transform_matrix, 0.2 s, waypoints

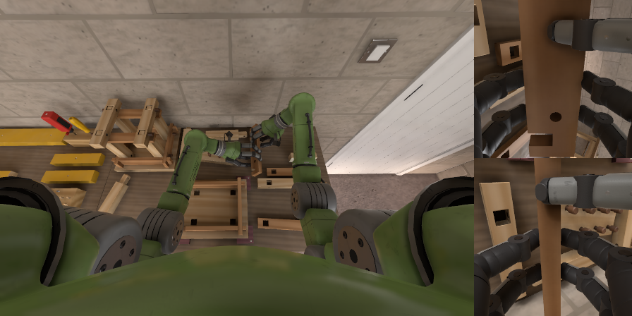R 505 -83 176, -2 52 -86, 0 86 52, 9, tips 19 -14 146, 18 11 145, -18 11 145, -18 -15 145. L 427 -75 172, 0 -86 -50, 0 -50 86, 44, tips 18 30 146, 18 -30 146, -18 -30 146, -18 30 146. Base. Head 0 63. Camera 96 0 824, 45 0 -89, 0 -100 0
right matrix: -1.000 0.005 -0.020 0.505 -0.006 0.856 0.516 -0.083 0.019 0.516 -0.856 0.176; gripper: 0.009; thumb: 0.019 -0.014 0.146; index: 0.018 0.011 0.145; middle: -0.018 0.011 0.145; ring: -0.018 -0.015 0.145
left matrix: 1.000 0.004 -0.002 0.427 0.001 -0.505 -0.863 -0.075 -0.004 0.863 -0.505 0.172; gripper: 0.044; thumb: 0.018 0.030 0.146; index: 0.018 -0.030 0.146; middle: -0.018 -0.030 0.146; ring: -0.018 0.030 0.146
base: 0.000 0.000 0.000
head: 0.000 1.100

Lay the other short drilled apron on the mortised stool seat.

right matrix: -1.000 0.006 -0.019 0.505 -0.005 0.856 0.517 -0.083 0.019 0.517 -0.856 0.177; gripper: 0.000; thumb: 0.019 0.013 0.131; index: 0.018 -0.025 0.121; middle: -0.018 -0.025 0.122; ring: -0.018 0.020 0.124
left matrix: 1.000 0.005 0.000 0.427 0.003 -0.505 -0.863 -0.075 -0.004 0.863 -0.505 0.172; gripper: 0.048; thumb: 0.018 0.032 0.146; index: 0.018 -0.033 0.146; middle: -0.018 -0.033 0.147; ring: -0.018 0.033 0.146
